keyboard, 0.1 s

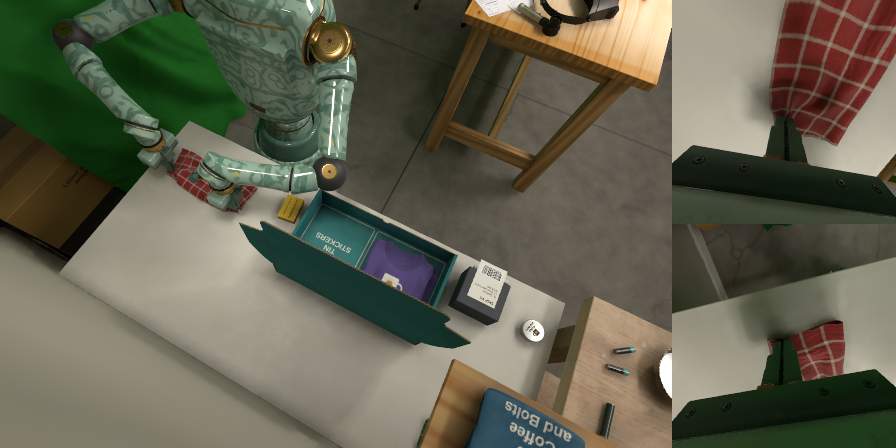R -504 1059 647, 0 100 1, 47 -1 88, 2. L -288 1059 512, 0 100 0, 46 0 89, 2. Base. Camera 1864, 2 92 39, 100 -2 0

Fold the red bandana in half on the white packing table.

R> r9 w1 x1 L> r10 z3
